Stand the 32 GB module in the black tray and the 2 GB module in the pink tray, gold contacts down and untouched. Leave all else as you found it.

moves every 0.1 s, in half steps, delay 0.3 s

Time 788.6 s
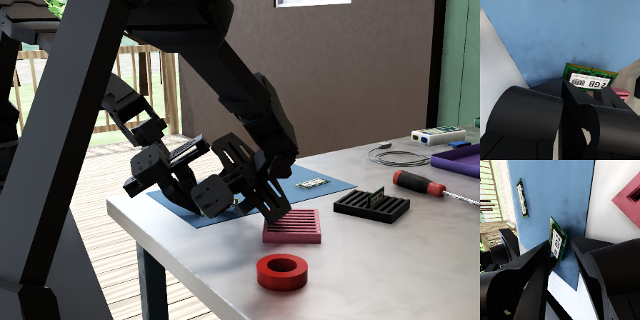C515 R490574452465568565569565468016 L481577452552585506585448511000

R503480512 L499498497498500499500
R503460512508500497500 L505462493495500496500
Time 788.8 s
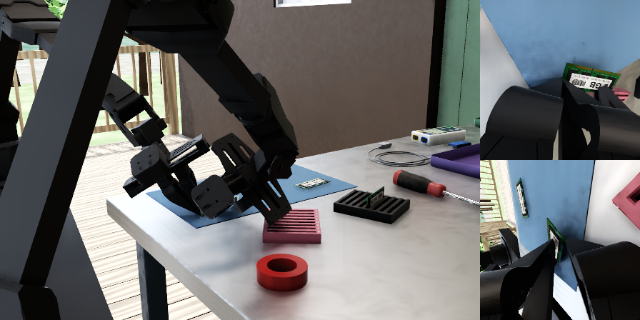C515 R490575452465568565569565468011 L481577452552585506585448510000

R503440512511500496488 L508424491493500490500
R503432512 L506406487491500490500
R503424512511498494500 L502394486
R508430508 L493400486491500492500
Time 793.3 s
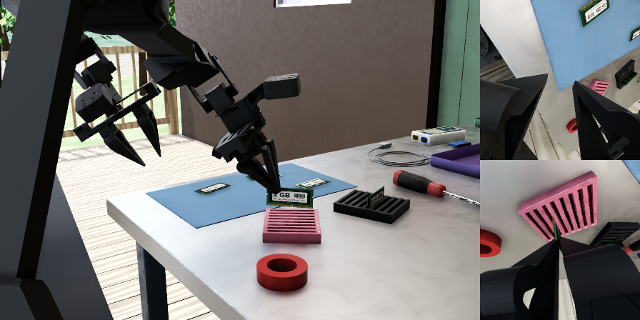C515 R510561434555583495510500600002 L461555459552585507585448511030

R502520510493480497500
R502520510493482497500
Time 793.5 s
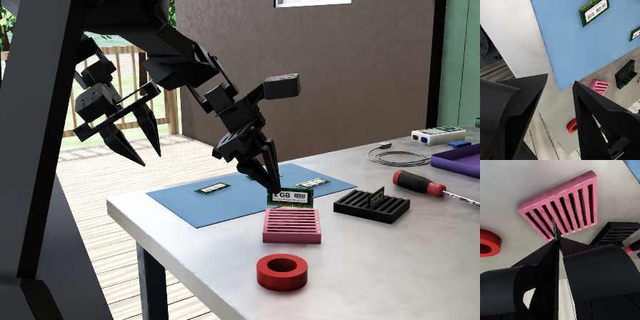C515 R510561434555583495509500600002 L461555459552585507585448510030

R501516507495484496500
hold
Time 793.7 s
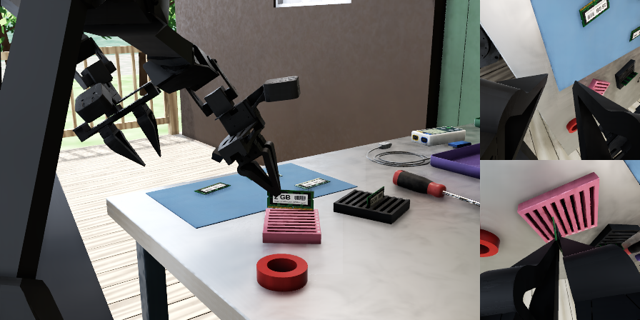C515 R510563435556583496505502600002 L461555459552585507585448510030

hold
hold
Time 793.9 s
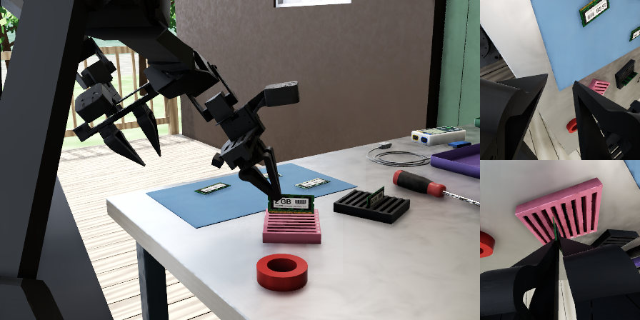C515 R511565435556583496500504600002 L461555459552585507585448510030

hold
R500490509503498499500
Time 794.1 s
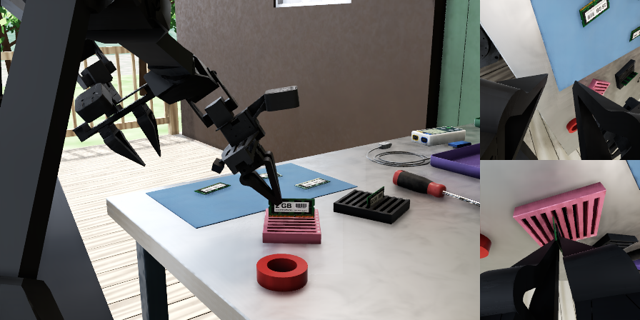C515 R511566436557582497498505600002 L461555459552585507585448510030

R500490515505498498500
R500500511
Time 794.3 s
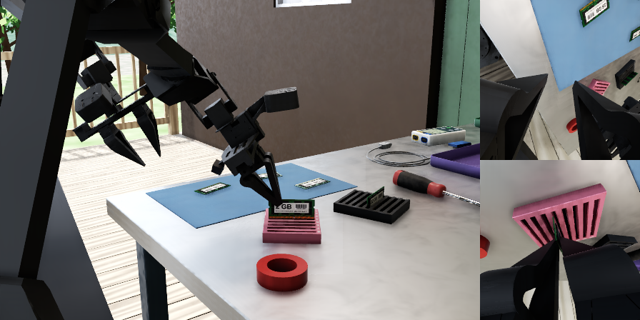C515 R511566436557582497498505600002 L461555459552585507585448510030

R498508505503500499500
R497508503
hold
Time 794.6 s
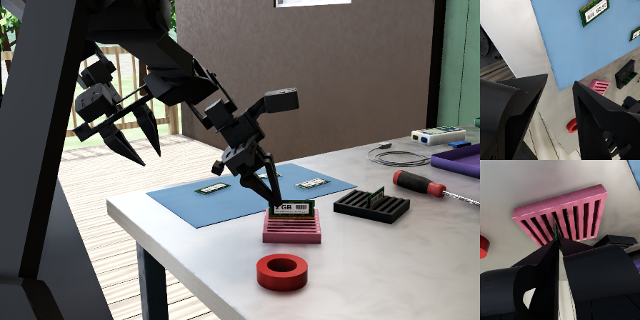C515 R511567436557582497497506600002 L461555459552585507585448510030

hold
hold
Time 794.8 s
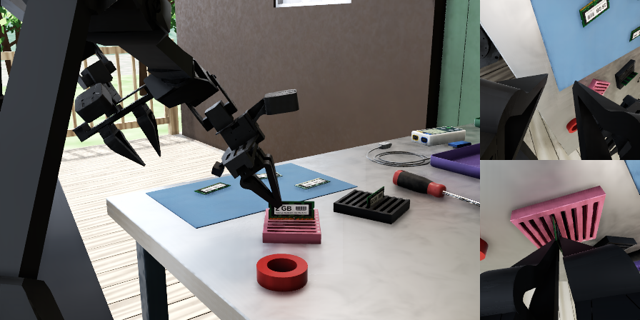C515 R511567436557582498498504600002 L461555459552585507585448510030

R499500502
R499504502
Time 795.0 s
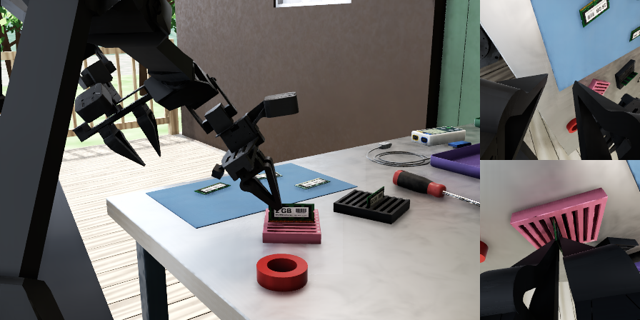C515 R511568436557582497498505600002 L461555459552585507585448510030

R499510502
R499512502
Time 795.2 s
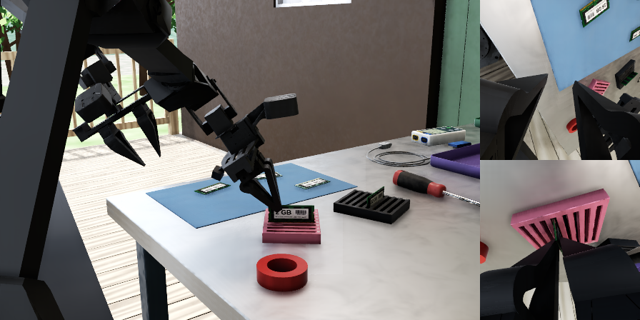C515 R511569436557582497498505600002 L461555459552585507585448510030

hold
R499502502
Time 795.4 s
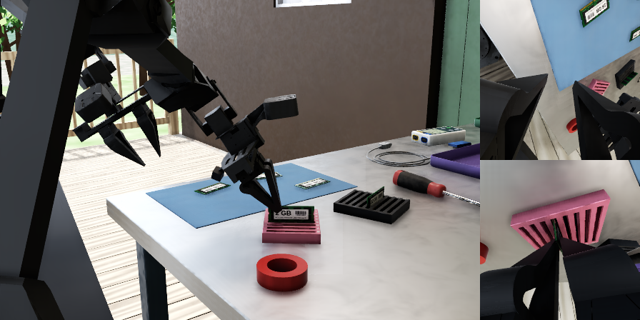C515 R511569436557582497498505600002 L461555459552585507585448510030

hold
hold
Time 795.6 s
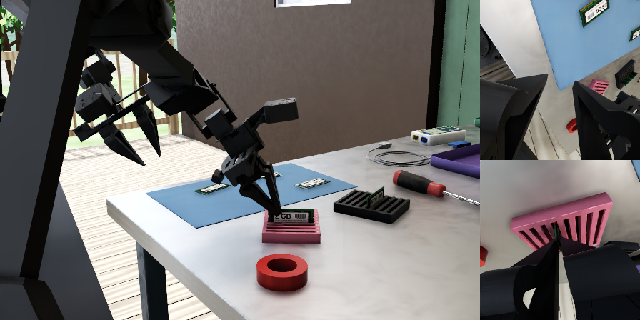C515 R511570436557582497498505600002 L461555459552585507585448510030

R500500500503500499511
hold
hold
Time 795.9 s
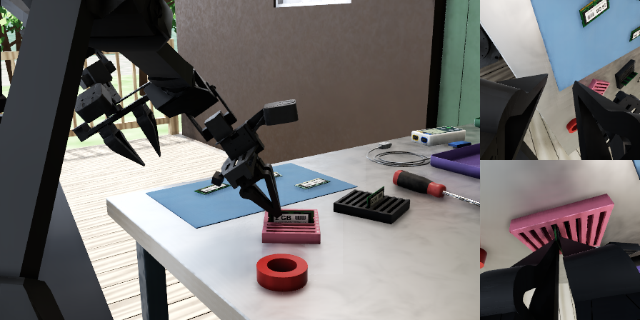C515 R511571436557582497498505600002 L461555459552585507585448510030

hold
R499472506504498500500
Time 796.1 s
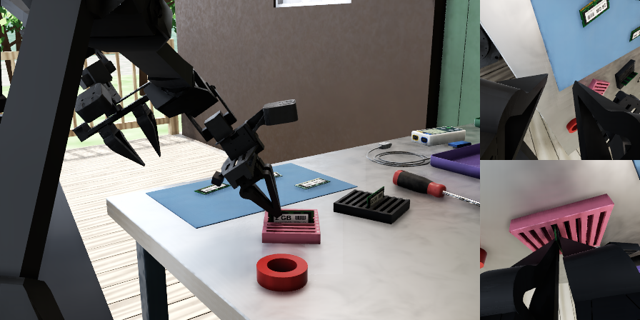C515 R511571436557582497498505600012 L461555459552585507585448510030

R497434512508498497500
R492400514511498496500
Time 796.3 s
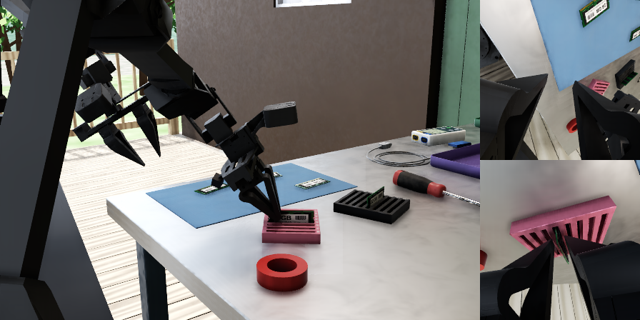C515 R511572436557582497498505600013 L461555459552585507585448510030

R487372514512500497500
R475356502514500497517
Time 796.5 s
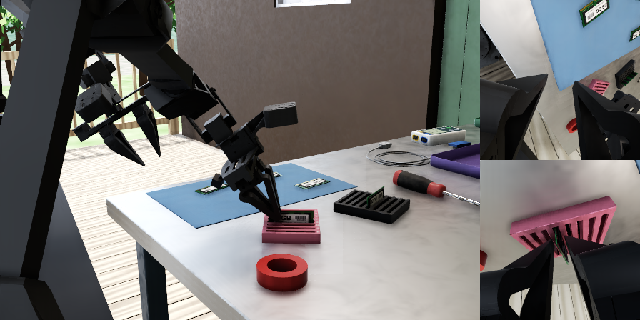C515 R510572436557582497498505600013 L461555459552585507585448510030

R458356477512502499500
R449368462
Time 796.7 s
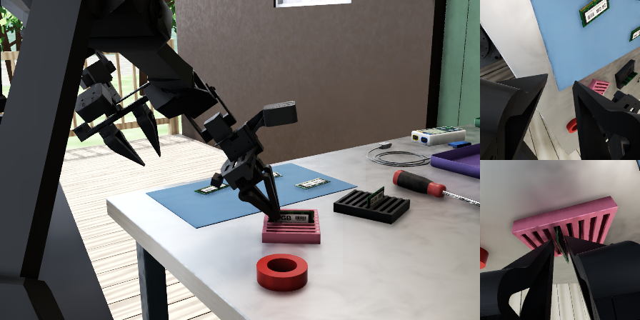C515 R510569436557582496497507600013 L461555459552585507585448510030

R449386458
R459412464507500499500
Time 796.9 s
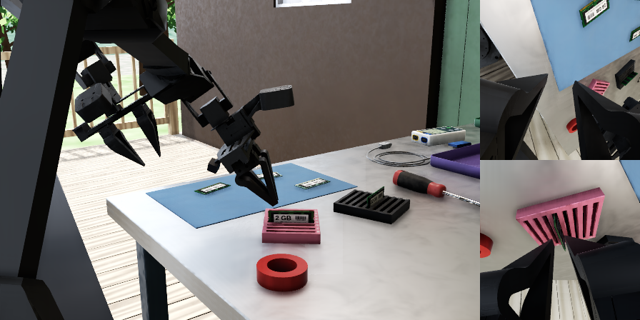C515 R509563436557582497497506600013 L461555459552585507585448510030

hold
hold
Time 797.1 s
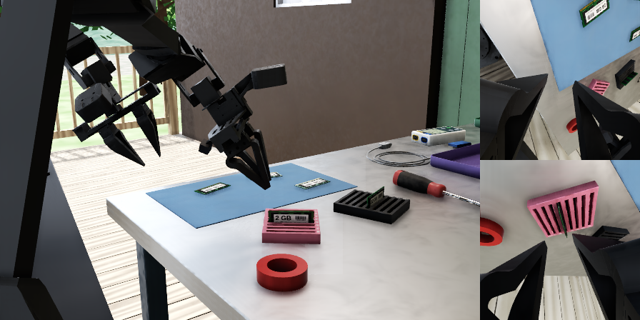C515 R504554433557582497498505600030 L461555459552585507585448510030

R494460493
hold
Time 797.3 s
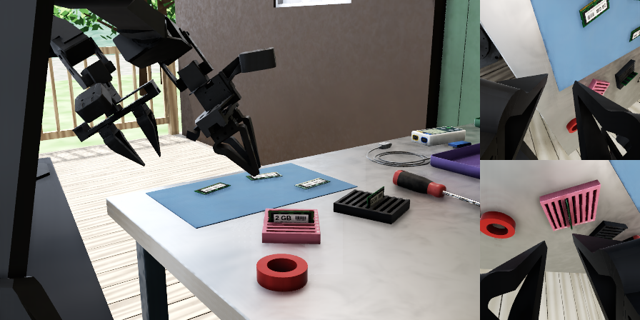C515 R501550430557582497498505600030 L461555459552585507585448510030

hold
hold
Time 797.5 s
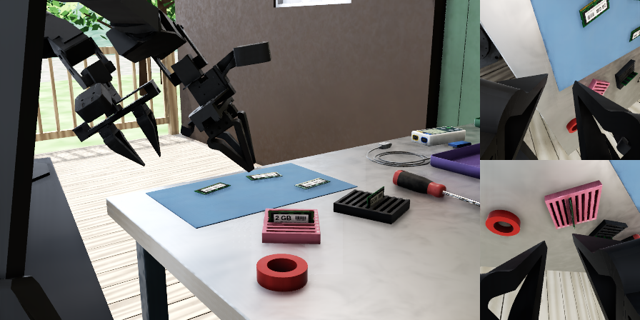C515 R501549429557582497498505600030 L461555459552585507585448510030

hold
hold
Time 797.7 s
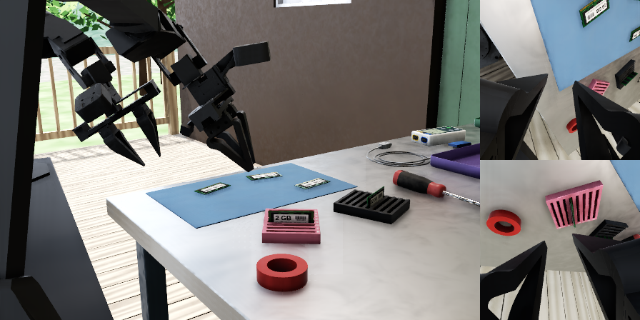C515 R501549429557582497498505600030 L461555459552585507585448510030

hold
hold
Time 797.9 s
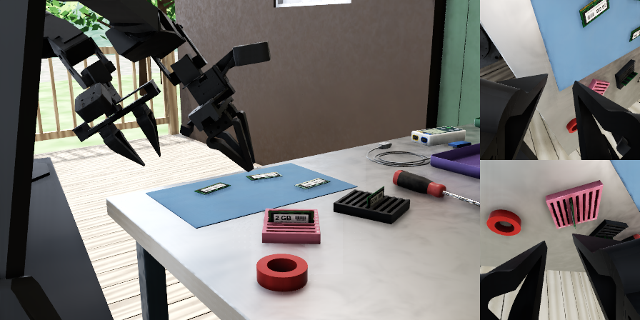C515 R500549429557582497498505600030 L461555459552585507585448510030

hold
hold
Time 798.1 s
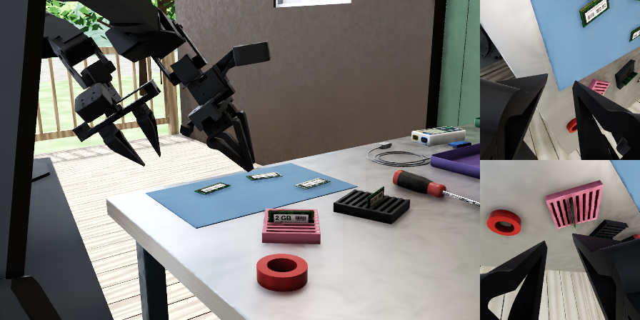C515 R500549429557582497498505600030 L461555459552585507585448510030

hold
hold
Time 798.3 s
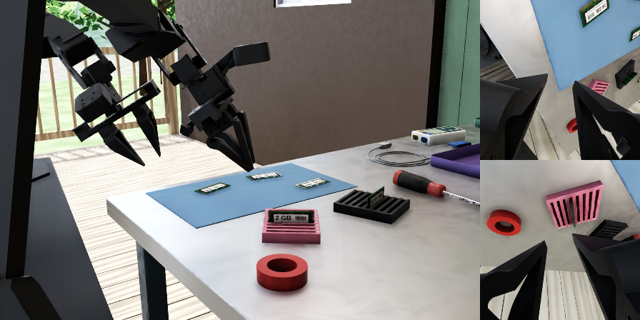C515 R500549429557582497498505600030 L461555459552585507585448510030

done
